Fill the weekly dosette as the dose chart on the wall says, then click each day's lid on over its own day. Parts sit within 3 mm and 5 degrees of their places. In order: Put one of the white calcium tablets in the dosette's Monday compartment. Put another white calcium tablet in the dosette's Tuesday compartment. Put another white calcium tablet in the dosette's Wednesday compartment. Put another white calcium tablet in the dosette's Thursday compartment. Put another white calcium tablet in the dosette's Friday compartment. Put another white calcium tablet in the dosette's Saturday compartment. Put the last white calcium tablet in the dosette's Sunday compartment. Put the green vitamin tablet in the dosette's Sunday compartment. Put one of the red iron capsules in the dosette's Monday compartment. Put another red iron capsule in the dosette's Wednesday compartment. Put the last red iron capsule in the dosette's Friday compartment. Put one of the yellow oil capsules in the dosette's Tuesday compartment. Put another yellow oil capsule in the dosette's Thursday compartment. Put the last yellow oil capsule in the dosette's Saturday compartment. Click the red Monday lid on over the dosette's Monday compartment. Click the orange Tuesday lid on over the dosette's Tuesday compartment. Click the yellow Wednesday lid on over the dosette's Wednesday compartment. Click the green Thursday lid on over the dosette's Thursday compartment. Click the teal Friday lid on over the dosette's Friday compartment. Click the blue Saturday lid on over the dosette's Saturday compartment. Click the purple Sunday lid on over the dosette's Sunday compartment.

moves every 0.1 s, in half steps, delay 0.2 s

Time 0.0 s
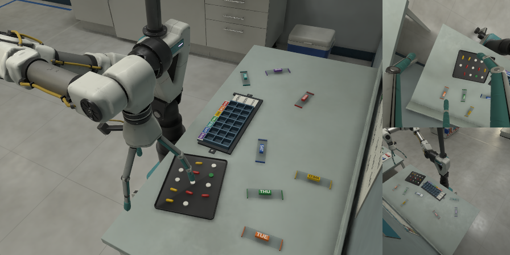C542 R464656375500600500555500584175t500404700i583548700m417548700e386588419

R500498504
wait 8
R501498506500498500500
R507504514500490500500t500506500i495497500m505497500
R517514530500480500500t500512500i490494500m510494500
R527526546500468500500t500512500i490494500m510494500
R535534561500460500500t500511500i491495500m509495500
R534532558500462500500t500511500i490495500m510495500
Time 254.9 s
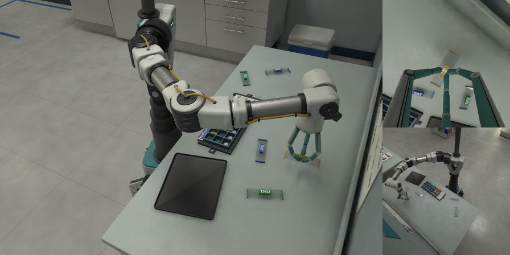C542 R576705431501600500456500410010t500481699i506504699m494504700e488642425

R417490613
R416496612
R417498611502502501500
R417498611502502501500
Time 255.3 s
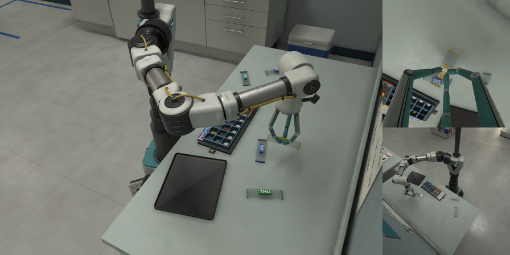C542 R564701449501600500454500411010t500481699i506504700m494504700e480642422

R418498612502504501500e478496493
R417496613e488494497
R417496613
R417498613502502501500
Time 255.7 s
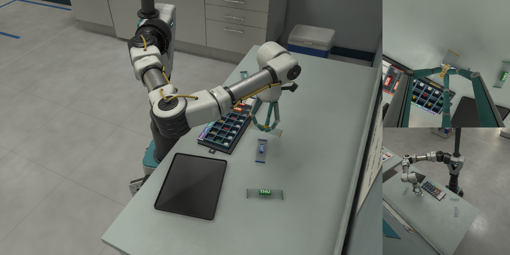C542 R551701465501600500453500412010t500481699i506504700m494504700e476642420

R418498612
R420498610502504501500
R424498603
R430498593
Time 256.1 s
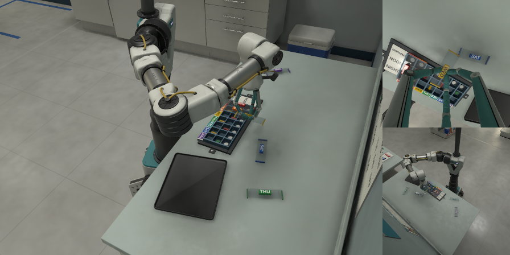C542 R538701485501600500452500412010t500481699i506504700m494504700e478642421

R445502574i498496498m503495498
R461506553
R477512533
R486516517
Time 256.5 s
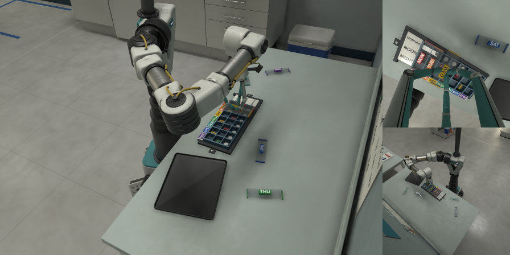C542 R528702497501600500451501413010t500480699i506504699m494504699e482642423

R495514508
hold
hold
hold
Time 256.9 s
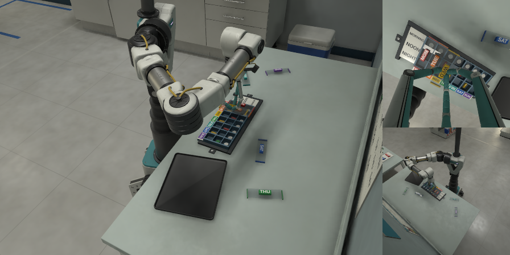C542 R527704499500600501451501413010t500480699i506504699m494504699e483643423

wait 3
R496512502495502497500
R494528501493504493500
R493536503491502492500
R495536504e493506496
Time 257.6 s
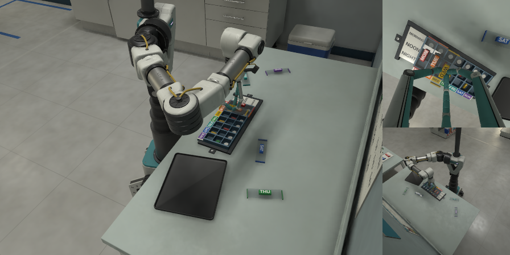C542 R527705499501600500451500413010t500480699i506504699m494504699e484643423

R497528505496500495500
R498522503
hold
R500506500
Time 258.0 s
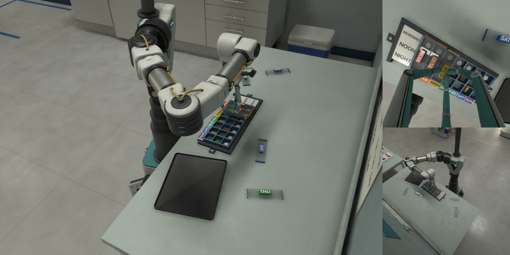C542 R527710499504600496450499413010t500480699i506504699m494504699e484644423

R503502499
R506502499501500503500
R506502499503500507500
R504506500506500509500
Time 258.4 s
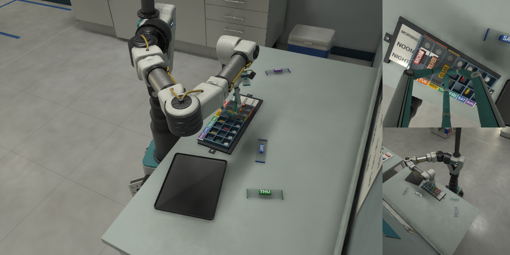C542 R527712499505600496450499413010t500480699i506504699m494504699e484645423

R502508501506500509500
R502510501505500508500
R499514502
R499518502
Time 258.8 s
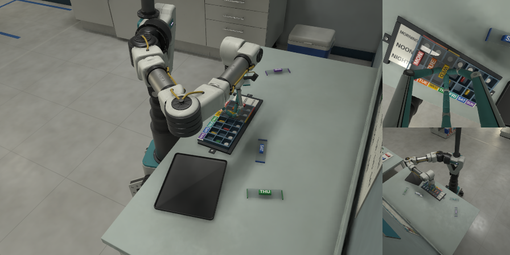C542 R528713498501600499450499413010t500480700i506503699m494503699e483645423

R499522502
R499526502i496497499m505496499
hold
hold
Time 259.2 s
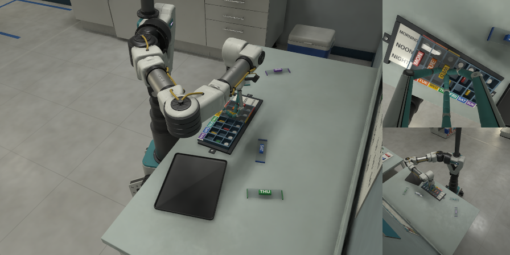C542 R528714498499600500450500413009t500481699i506504698m495504698e483646423

hold
R497510501t500503500i497498499m504497499
R497500501t500501500i499499500m501499500
R497496501t500499500i501500500m499500500
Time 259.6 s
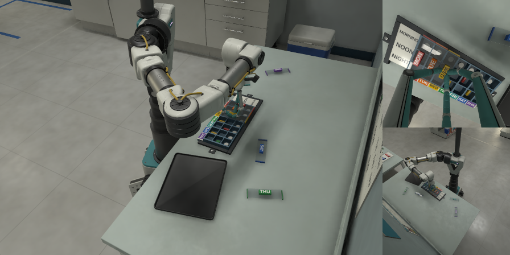C542 R528714499500600500450500413009t500481699i506504698m495505698e483646423

R497492501t500499500i501501500m499501500
R499484502t500498500i502501500m498501500
R498472499t500498500i503502500m498502500
R503458481500498500500t500496500i506503500m494503500
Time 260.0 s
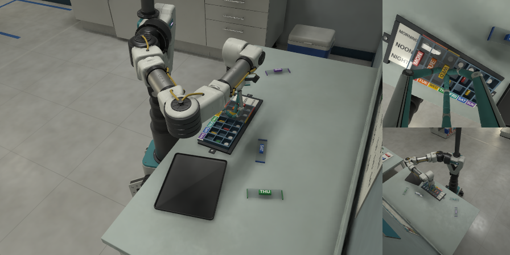C542 R527714498499600500450499413012t500479699i507505698m494505699e483646423

R506450454500494500500i509505501m490505501
R514452419500490500500i508504501m491504501
R520462392500486500500t500501501
R523476372500484500500t500503500
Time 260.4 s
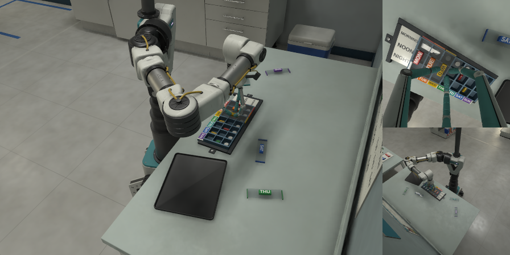C542 R528708494499600500451499413027t500475699i515509699m486509699e479644421

R523486365498482499500t500504500i501500500m499500500
R522492362498482499500t500502500i501500500m499500500e414496482
R523496360498482499500e425496487
R523496360498482499500e433494490
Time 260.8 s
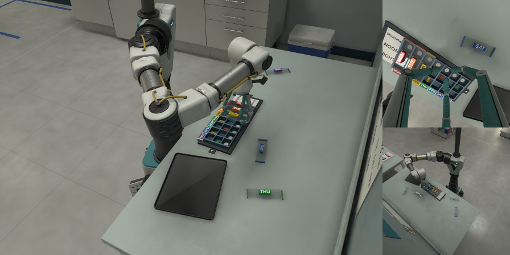C542 R532704475499600500459500409029t500478699i518510699m482510700e465643417

R523498360498482499500
R523496360498482499500
R525498361498482499500
R525498361498482499500
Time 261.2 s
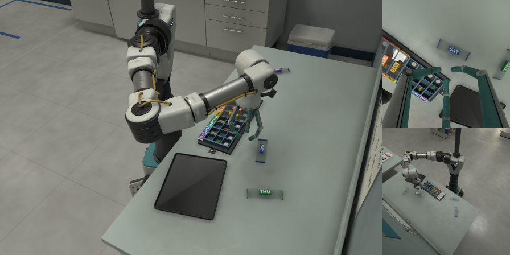C542 R535704456499600500467500406030t500478699i518510699m482511700e457642416

R525498361498482499500
R523496360498482499500
R522496362498482499500
R520496373498484499500
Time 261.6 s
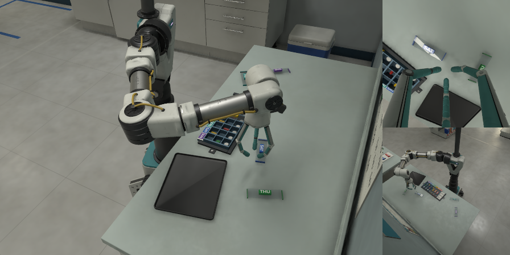C542 R540704431499600500477500403030t500478699i518510699m482511700e453643416

R519498386498484499500
R514510412498488499500
R510522437498490499500
R507528464
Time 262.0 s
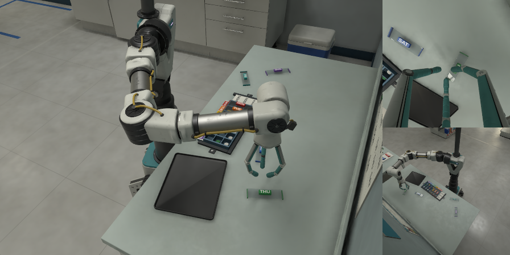C542 R543704413499600500485500401030t500478699i518510699m482511700e455643416

R504528483
R500518496498498499500
hold
hold
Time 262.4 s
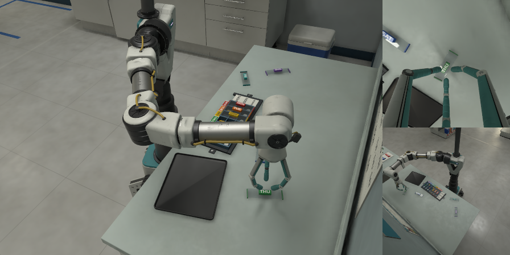C542 R545708405500600500489500401030t500478699i518510699m482511700e456644416

hold
hold
R498510503
R495524504e496500500
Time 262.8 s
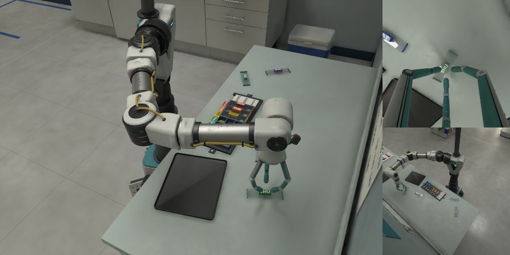C542 R545709404500600500490500401030t500478699i518510699m482511700e456644416

R495538504
R496542502t500503500i498499500m502499500
R498534503t500504499i495497499m505497499
R498526503t500502500i499499500m502499500
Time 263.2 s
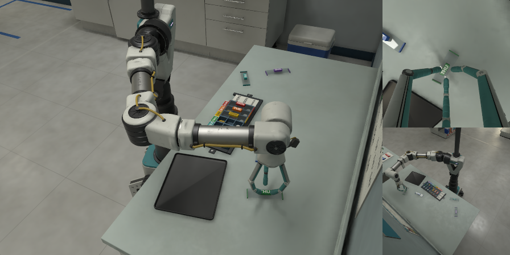C542 R544713404500600500489500401030t500478699i518510699m482511700e456644416

hold
hold
hold
Rt500502500i498499500m502499500
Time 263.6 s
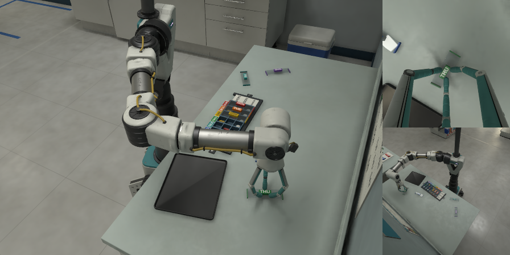C542 R544718405500600500489500401024t500481699i516509699m484509699e455645416

Rt500505500i496498500m504498500
Rm504497500
Rt500499500i496498500m504497500
Rt500499500i496497500m500499500
Ri495497500
